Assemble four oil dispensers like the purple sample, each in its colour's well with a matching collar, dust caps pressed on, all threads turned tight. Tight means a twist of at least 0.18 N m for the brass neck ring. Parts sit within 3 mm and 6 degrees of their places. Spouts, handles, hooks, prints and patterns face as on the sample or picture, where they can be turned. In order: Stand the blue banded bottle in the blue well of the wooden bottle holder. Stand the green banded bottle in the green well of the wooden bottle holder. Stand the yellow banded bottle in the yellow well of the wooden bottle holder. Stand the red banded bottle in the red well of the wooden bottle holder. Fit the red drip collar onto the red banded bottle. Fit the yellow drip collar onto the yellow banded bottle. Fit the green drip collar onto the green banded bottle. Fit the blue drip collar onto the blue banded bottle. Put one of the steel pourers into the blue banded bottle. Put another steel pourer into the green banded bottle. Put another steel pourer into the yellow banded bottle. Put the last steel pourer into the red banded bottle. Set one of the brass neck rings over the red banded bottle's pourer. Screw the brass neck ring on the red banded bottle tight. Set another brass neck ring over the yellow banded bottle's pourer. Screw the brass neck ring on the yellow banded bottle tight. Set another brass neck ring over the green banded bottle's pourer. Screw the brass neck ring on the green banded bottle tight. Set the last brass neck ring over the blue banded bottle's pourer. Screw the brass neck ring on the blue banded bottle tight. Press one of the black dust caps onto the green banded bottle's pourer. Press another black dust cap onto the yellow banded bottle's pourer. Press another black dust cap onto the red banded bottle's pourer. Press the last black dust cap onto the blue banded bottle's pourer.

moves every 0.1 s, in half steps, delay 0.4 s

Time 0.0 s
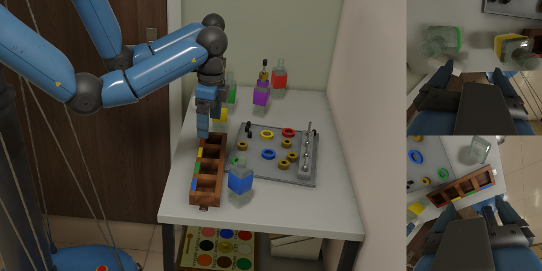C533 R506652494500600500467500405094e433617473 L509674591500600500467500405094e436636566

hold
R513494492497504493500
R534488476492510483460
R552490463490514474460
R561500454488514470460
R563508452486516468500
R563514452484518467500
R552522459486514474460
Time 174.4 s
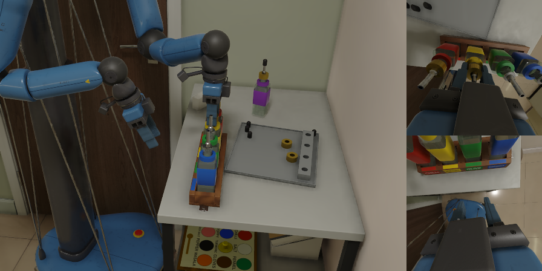C533 R469672507543591500500500400045e364625504 L509664522500600499473500404033e462629582

L500500500500562500500
L500500500500522500500
hold
hold
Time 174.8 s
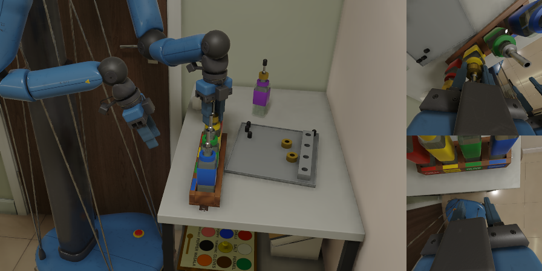C533 R469672507543591500500500400045e364625504 L509664522500600500414500450034e462629582

L500500498500504500513
hold
hold
hold
hold
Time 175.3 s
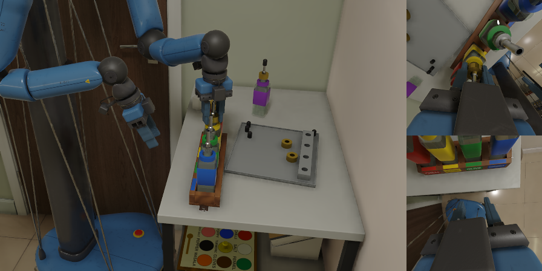C533 R469672507543591500500500400045e364625504 L509664522500600500406500465032e462629582

hold
hold
hold
L500500502500466500500
L500500502500432500500
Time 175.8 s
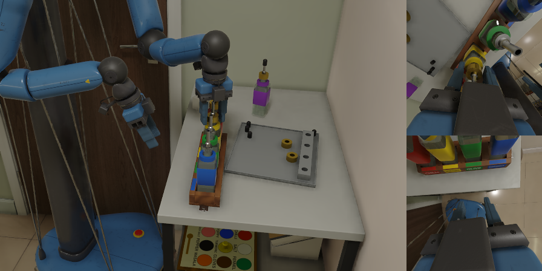C533 R469672507543591500499500400045e364625504 L509664522500600500406500466045e462629582

L500500500500422500500
L503498496500428500500
L520492485497456495500
L542488474495486493500
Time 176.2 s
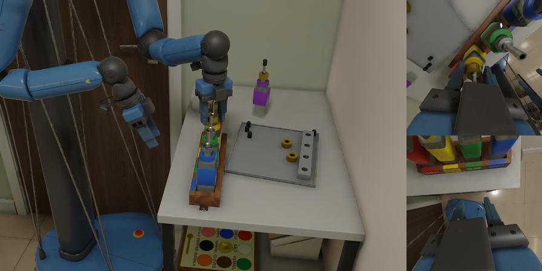C533 R469672507543591500500500400045e364625504 L509664522500600500413500450045e462629582

L562498472493498491500
L576512478491500489500
L589522502492500487500
L597526528490500486500
